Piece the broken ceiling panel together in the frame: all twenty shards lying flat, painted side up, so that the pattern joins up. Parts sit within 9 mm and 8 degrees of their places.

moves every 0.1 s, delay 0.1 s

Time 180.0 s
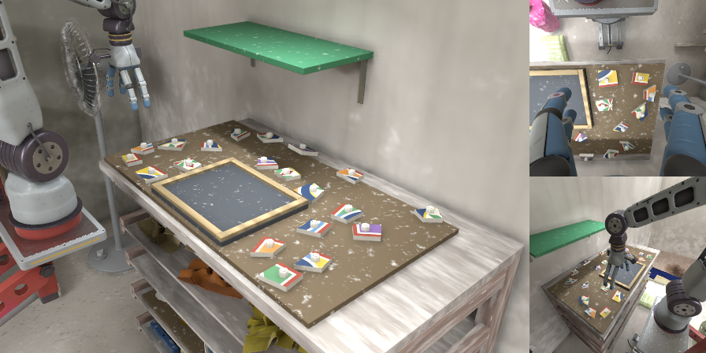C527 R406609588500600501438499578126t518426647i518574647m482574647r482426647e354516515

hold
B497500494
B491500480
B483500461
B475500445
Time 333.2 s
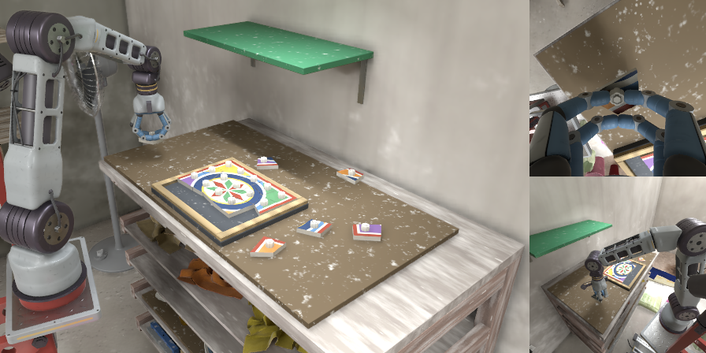C527 R418650606500600500598500522014t518484631i518515630m482506630r482494630e379554526

R539500450499501500500
R540500450499501500500
R540500451
R540499451500501500500
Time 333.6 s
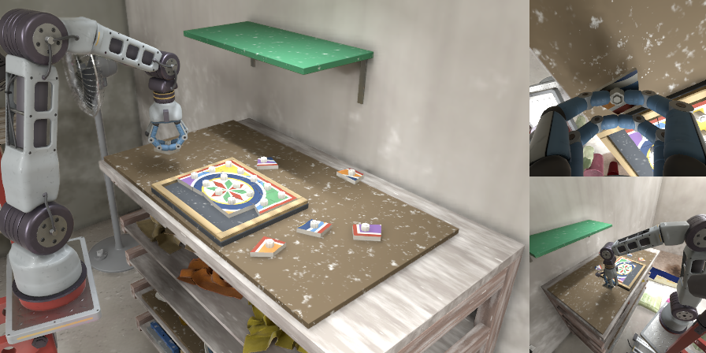C527 R434649586499600500598501521014t518484631i518515630m482506630r482494630e379553517

R540500451
R540500450499502499500
R540500451
R540500451
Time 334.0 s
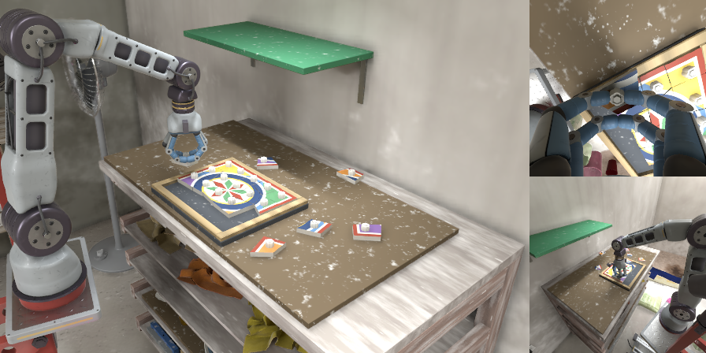C527 R450649566500600500598500519014t518484631i518515630m482506630r482494630e381552512

R540500451500501500500
R540500450
R540500451499501500500
R540500451499501500500
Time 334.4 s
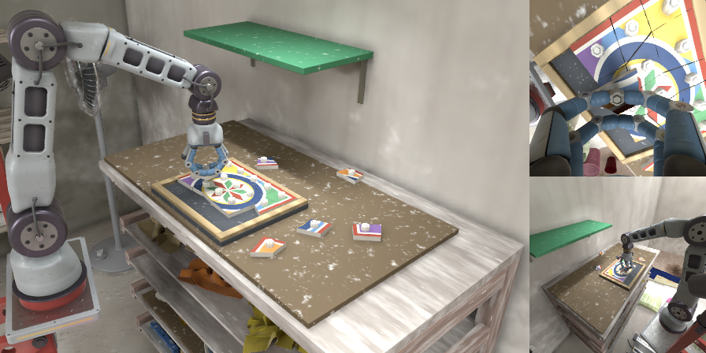C527 R466649546499600501598500518014t518484631i518515630m482506630r482494630e387553510

R540502451
R540504451500501499500
R536508456
R530513463499501499500
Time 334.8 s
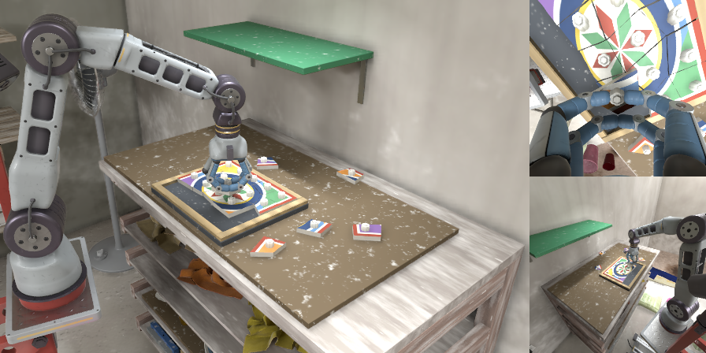C527 R482650526500600501599500516014t518484631i518515630m482506630r482494630e397555507

R521515474
R512515486
R504510495
hold
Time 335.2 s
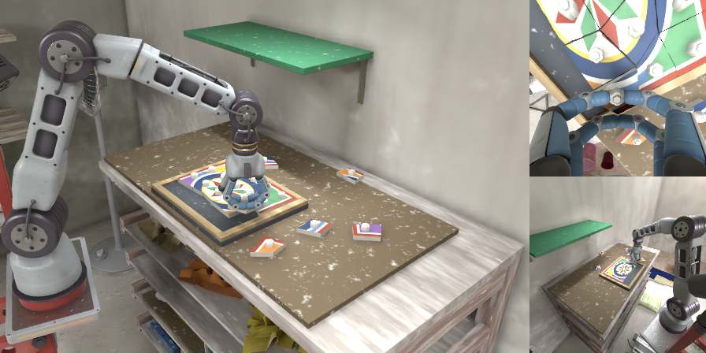C527 R490656516500600500599500516014t518484631i518515630m482506630r482494630e403558506

R500501500
hold
hold
R500501501499501499500
R500502501498501498500
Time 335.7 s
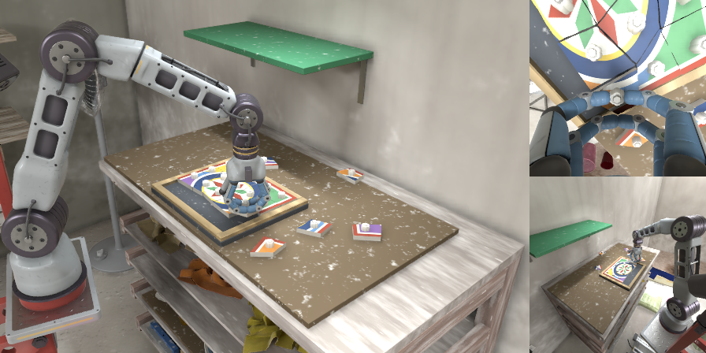C527 R490657516500600500599500516014t518484631i518515630m482506630r482494630e403558506

R500505501
R500507500
R500509500
R500509500
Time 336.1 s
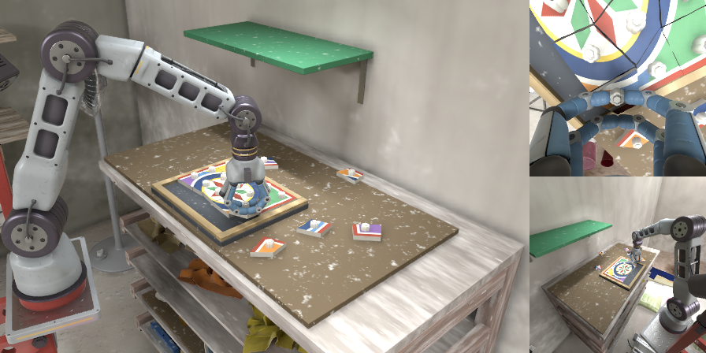C527 R490659517502600498599498515014t518484631i518515630m482506630r482494630e404558506

R500508500
R500505500
hold
hold
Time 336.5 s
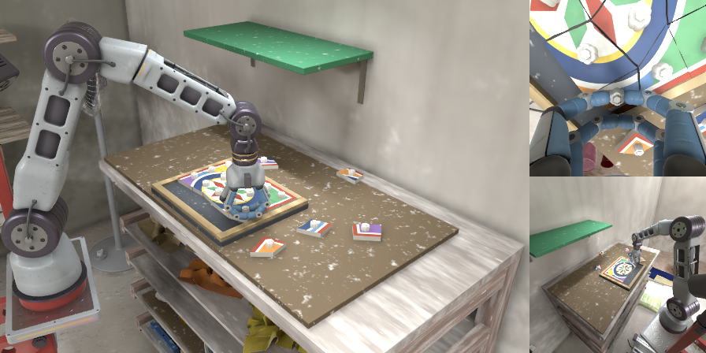C527 R490662517502600498599498515014t518484631i518515630m482506630r482494630e405558506

Rt500508496i500487493m500489494r500511494
R500500500t500503499i500495498m500496498r500504498
R500499500t500499500i500500501m500501500r500499500
R500498500i500501500
R500493500
R502488500t500499499i500501499m500501499r500499499
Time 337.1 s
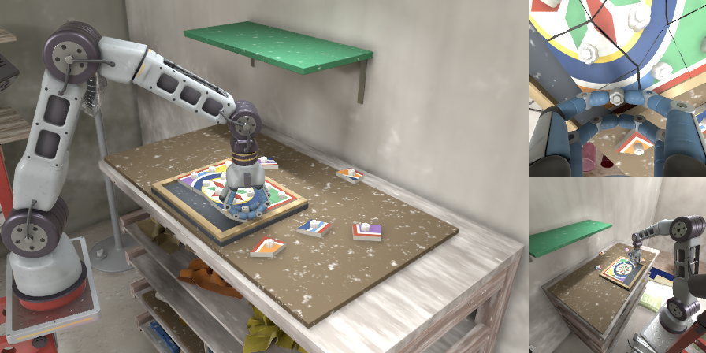C527 R490661516502600498599498515018t518483631i518516631m482507630r482493630e404558506

R511482499499496500500t500497499i500503499m500503499r500497499
R522479497498490500500t500494500i500506500m500510500r500490500
R536483495497480499500t500492501i500509500m500515501r500485501
R546489493496472498500t500493500i500509500m500515501r500485501
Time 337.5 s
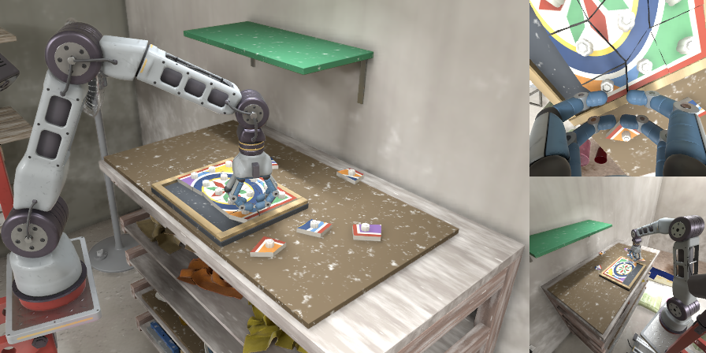C527 R498653515503600496596498528028t518477631i518521631m482515630r482485630e408559507

R550496494494467498500t500496500i500505500
R549498495494465497500t500499500
R547499496495464496500t500501500i500499500
R545499496496463495500
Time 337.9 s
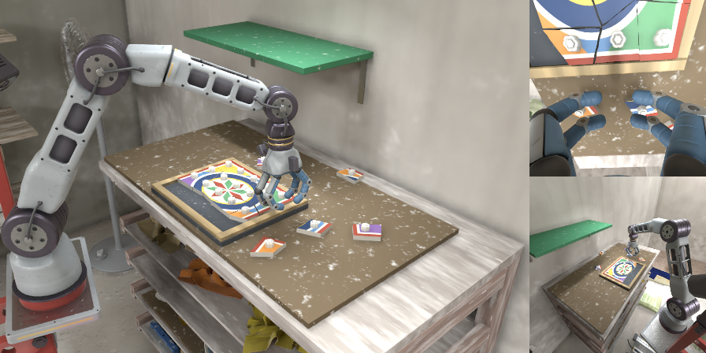C527 R518652513510599491572499569036t518474631i518526631m482525630r482475630e421566508

R544499497496463494500
R543500498497463494500
R542500498498463493500
R541499498498462493500
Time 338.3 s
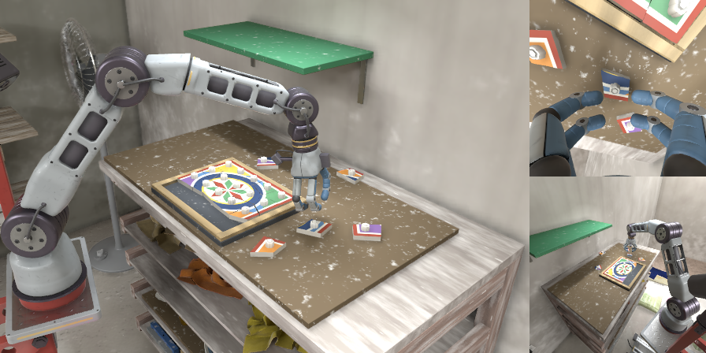C527 R535651512521598495528499596035t518475631i518525630m482525630r482475630e430572507

R541500498499462493500
R543501498500462493500
R544503497501463493500
R543506496502465493500
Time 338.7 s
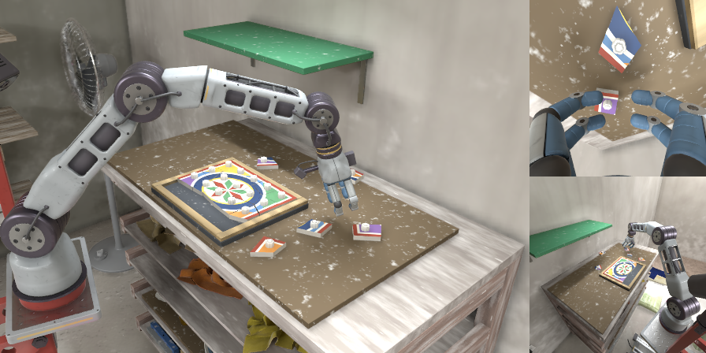C527 R553651511530595508476500597035t518475631i518525630m482525630r482475630e441581503

R539511496502471494500
R532514496502477496500
R521515499502485497500
R510513499
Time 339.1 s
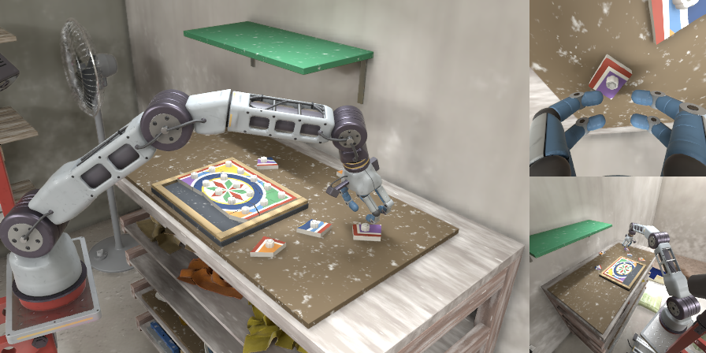C527 R566656510531593520446500584035t518475631i518525630m482525630r482475630e452595499

R503507500500498499500
hold
R500501500500500500500
hold
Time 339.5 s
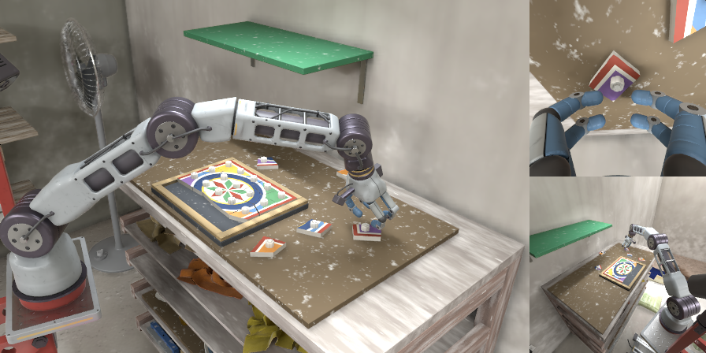C527 R567658510531593521444500583035t518475631i518525630m482525630r482475630e453596499

hold
R500504500t500504500i500497500m500497500r500503500
R500509500t500506500i500495500m500495500r500505500
R500512500
R500512500i500495500m500495500r500505500
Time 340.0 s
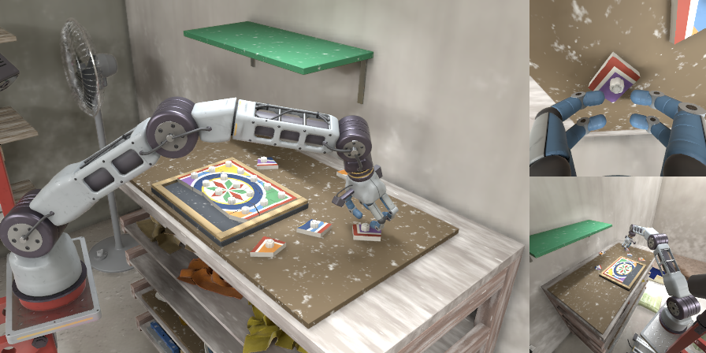C527 R567660510531593521444500583027t518479631i518522630m482522630r482478630e453596499

R500509500t500502500i500495500m500495500r500505500
R500505500i500495500m500495500r500505500
Rt500503500i500495500m500495500r500505500
Rt500503500i500495500m500495500r500505500
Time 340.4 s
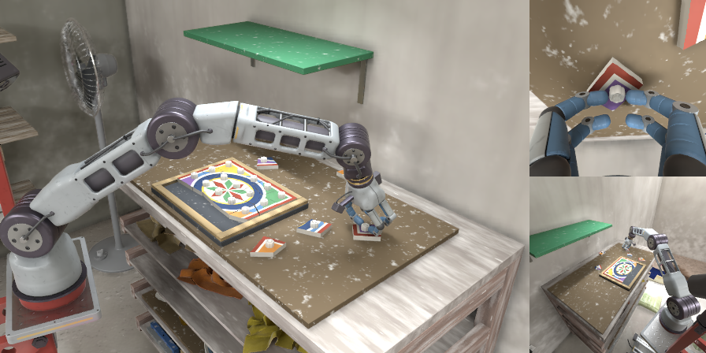C527 R567663510531593521444500583019t518481631i518517630m482517630r482483630e453596499

R500500500t500504500i500498500m500495500r500505500
Rt500499500i500501500m500495500r500505500
Rm500495500r500505500
Rm500495500r500505500
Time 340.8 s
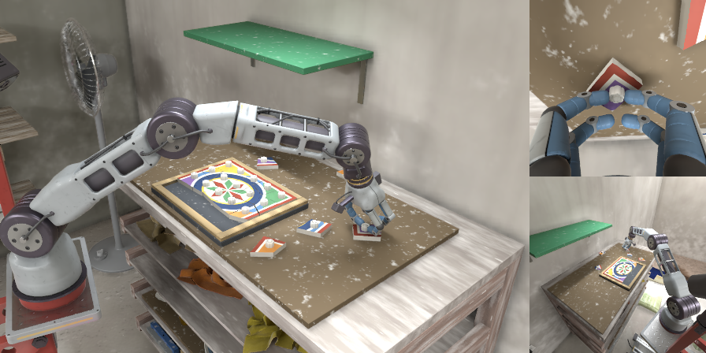C527 R567663510531593521444500583018t518482631i518516631m482511631r482489630e453596499

Rm500495500r500505500
Rm500495500r500505500
Rt500506498i500494497m500495497r500505497
Rt500504500i500498500m500498500r500502500
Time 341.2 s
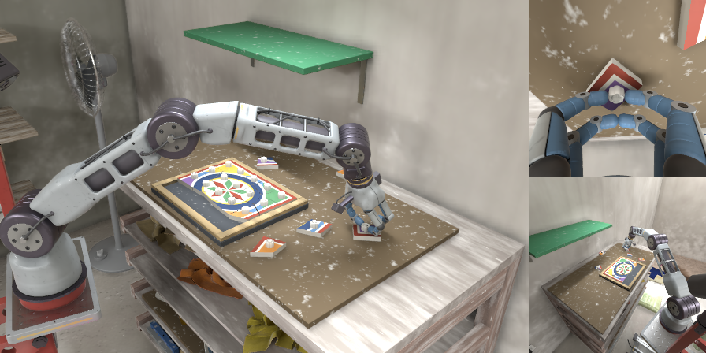C527 R567663510531593521444500583019t518482631i518516631m482506631r482493631e453596499

Rt500503500i500499500m500498499r500502499
Rt500505498i500493497m500492496r500507496
Rt500509495i500487492m500487491r500513491
R500497500t500511493i500484490m500484489r500516489
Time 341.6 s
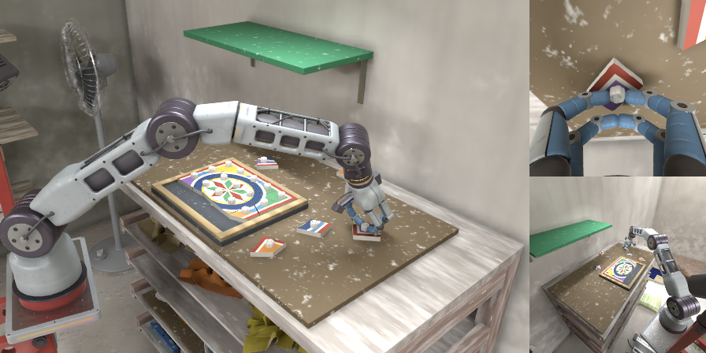C527 R567663510531593521444500583015t518485631i518515630m482505631r482494630e453596499

R500491500t500510494
R497481501500501500500t500511494i500484491m500484489r500516489
R491470504500502500500r500516490
R477466509500504500500
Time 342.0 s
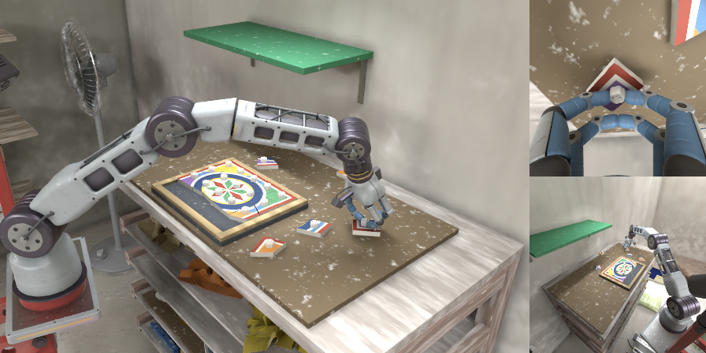C527 R565657511531593521445500584014t518485630i518515630m482505630r482494630e452594499

R460469516500506500500
R447478521500509500500
R441487524499510500500
R439495523499511500500
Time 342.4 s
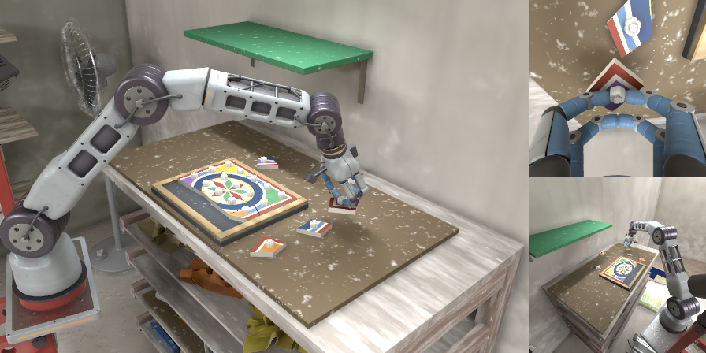C527 R547648518534593517455500589014t518485630i518515630m482505631r482494630e432574504

R438498524500511501500
R438499524500512501500
R439500524500512501500
R438499524500512501500
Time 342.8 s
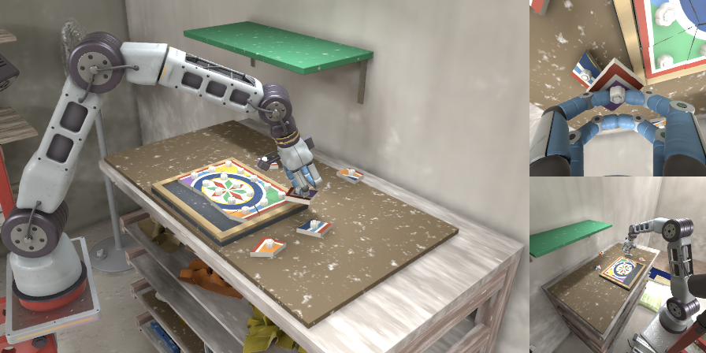C527 R522647528537592511470500596014t518485630i518515630m482505631r482494630e410560508

R438500523500513501500
R438499523499513501500
R439500523499513501500
R439500524500513501500
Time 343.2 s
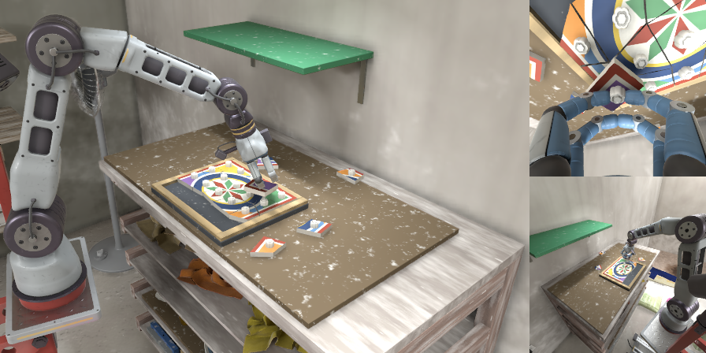C527 R497647537537593504488501599014t518485630i518515630m482505631r482494630e390554509

R439500524500513500500
R438499524500512500500
R438499523500512501500
R439501523500511501500
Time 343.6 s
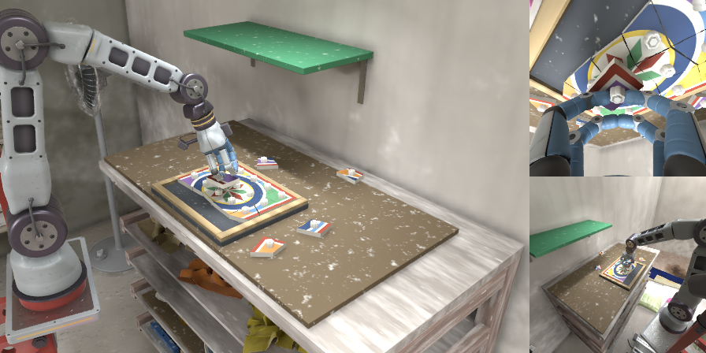C527 R472647547538592498505501600014t518485630i518515630m482505631r482494630e373551506

R439504524500510501500
R444508522501509501500
R453513518501507501500
R468517513500505501500
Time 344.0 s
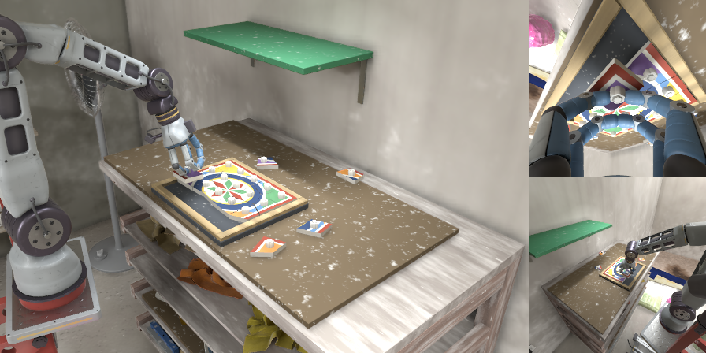C527 R450650555537593493517500598014t518485630i518515630m482505631r482494630e365551501

R482516508
R493512503
hold
hold
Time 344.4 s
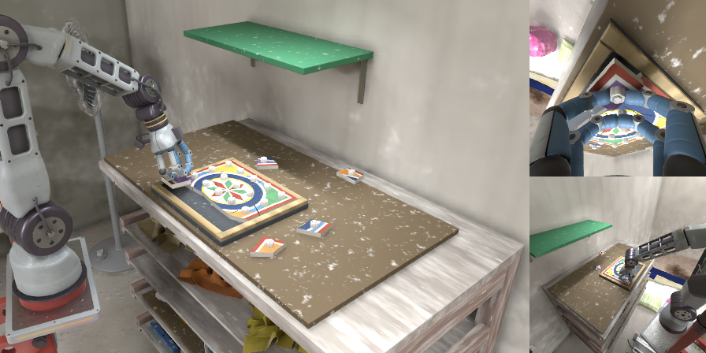C527 R445655557537593492519500598014t518485630i518515630m482505631r482494630e366551502

hold
R501501501501499501500
R501503501501498501500
R501506500
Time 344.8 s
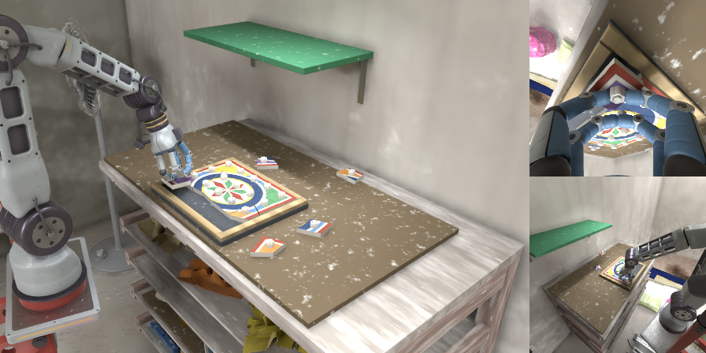C527 R445656558536593494518500598014t518485630i518515630m482505631r482494630e367551502

R500507500500499500500
R500509500
R499509501
R499508501
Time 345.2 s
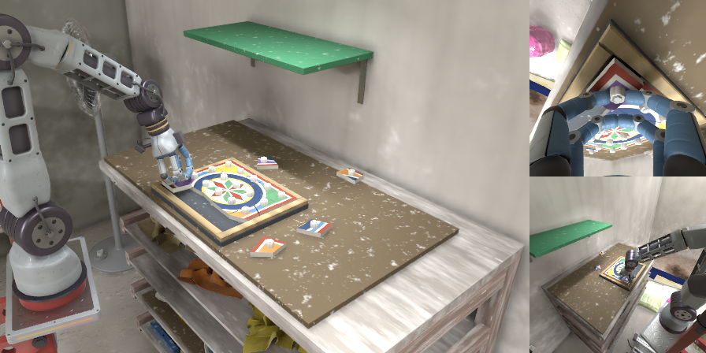C527 R445659558536593494517500598014t518485630i518515630m482505631r482494630e368551503

R499504501
R500502500
hold
hold
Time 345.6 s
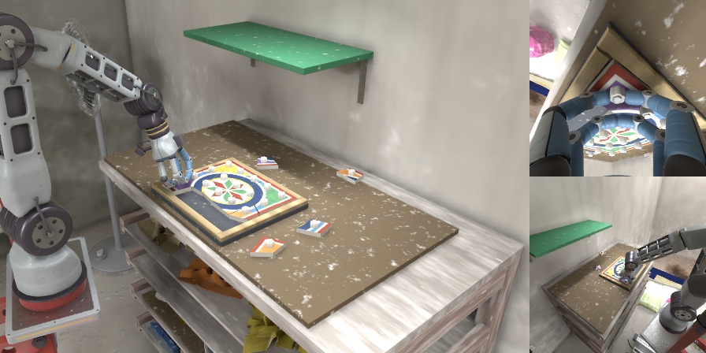C527 R445660558536593494517500599014t518485630i518515630m482505631r482494630e368551504

hold
Rt500505497i500491496m500491495r500509495
R500499500t500499500i500499500m500499500r500501500
R500498500i500501500m500501500r500499500
R500497500
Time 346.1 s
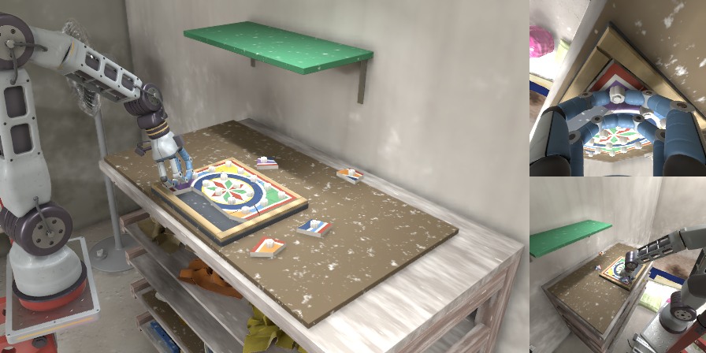C527 R445660558536593494517500599017t518483631i518516631m482506631r482493631e368551504

R500493500t500500499i500501499m500501499r500499499
R501488501t500499499
R509482507500498500500t500496500i500505500m500505500r500495500
R518479514500495500500t500493501i500508501m500512500r500488500
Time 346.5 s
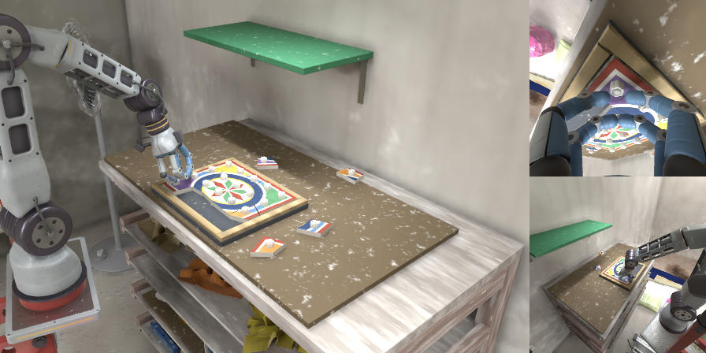C527 R446655559536593494516500599019t518482630i518518630m482508631r482492630e367551503

R532483524500491500500t500491500i500511500m500516500r500484500
R542491531500486500500t500493500i500508500m500514500r500487500
R548499536500483500500t500497500i500504500r500492500
R548502537500481499500t500501500
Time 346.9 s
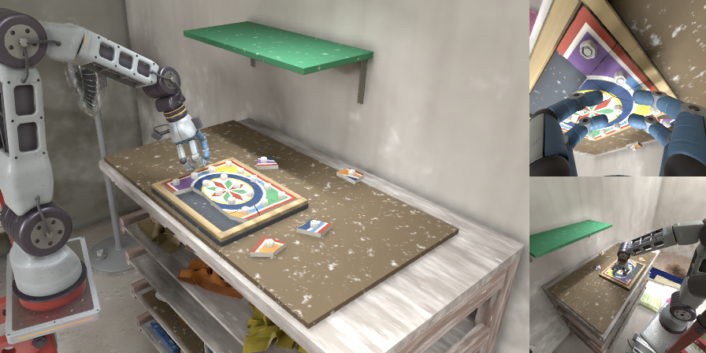C527 R461651570536593500499500600038t518474630i518528630m482524631r482476631e377552512

R547506537500480499500t500501500i500499500
R547507537500480499500i500498500
R547508537501480500500
R547507538501480500500i500498500
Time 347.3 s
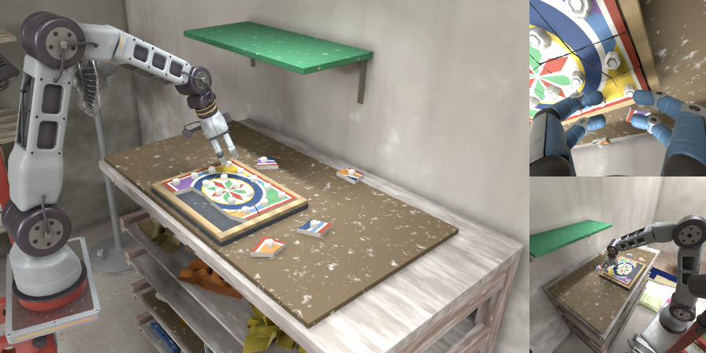C527 R480653585535593510472500596036t518475630i518526630m482525631r482475631e393556524

R547506537501480499500
R546505537501482499500
R542505532501486499500
R534506526500489499500
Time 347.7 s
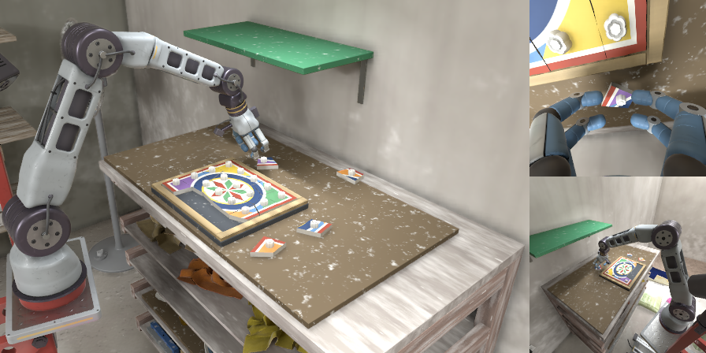C527 R499655600532593519450500586034t518475630i518525630m482525631r482475631e409565534

R522507517
R512509510501497500500
R505506504
hold
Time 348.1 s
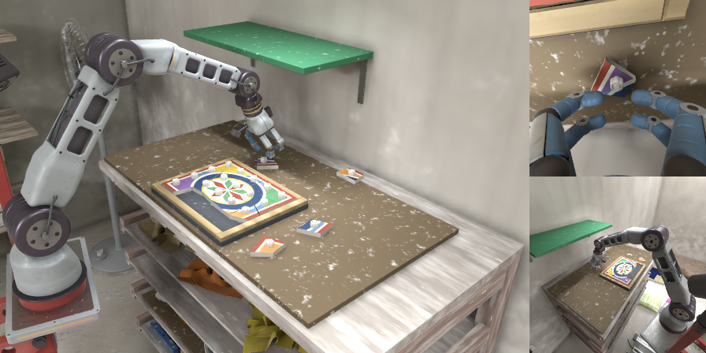C527 R505658605531593521444500583034t518475630i518525630m482525631r482475631e415570538

hold
hold
hold
R500505499t500502500i500499500m500498500r500502500
R500510499t500505500i500495500m500495500r500505500
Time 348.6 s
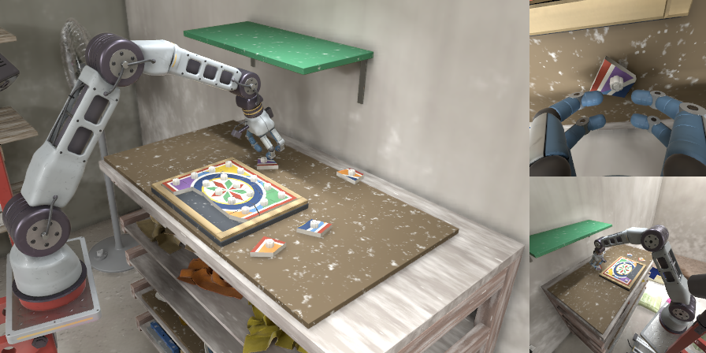C527 R505659605531593521444500583034t518475630i518525630m482525631r482475631e415570538

R500513500m500495500
R500511500t500504500i500495500m500495500r500505500
R500508500i500495500m500495500r500505500
R500505500t500502500i500495500m500495500r500505500
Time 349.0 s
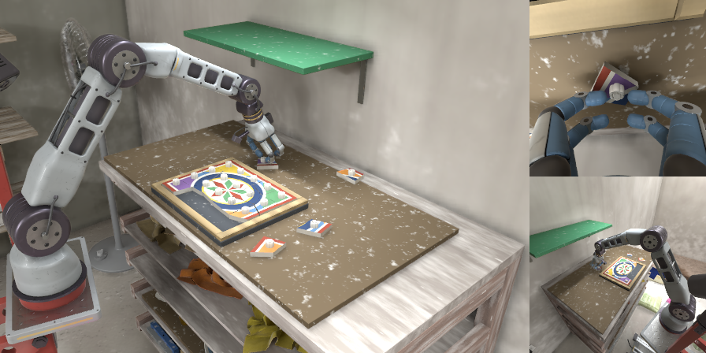C527 R505663605531593521444500583023t518480631i518519630m482519631r482481631e416571539

Rt500503500i500495500m500495500r500505500
Rt500503500i500495500m500495500r500505500
Rt500504500i500495500m500495500r500505500
Rt500499500i500501500m500495500r500505500
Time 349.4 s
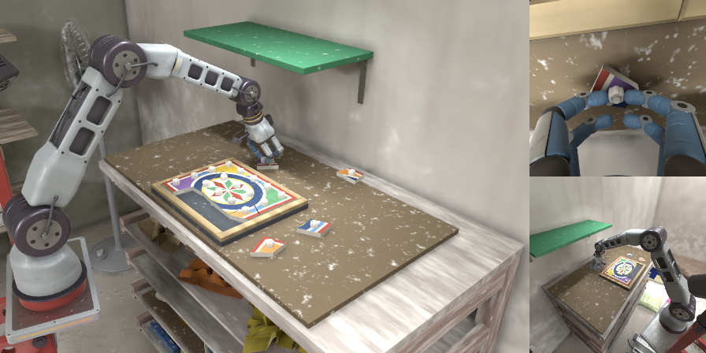C527 R505664605531593521444500583017t518482631i518515631m482513631r482487631e416571539

Rm500495500r500505500
Rm500495500r500505500
Rm500495500r500505500
Rt500502500i500499500m500497500r500502500
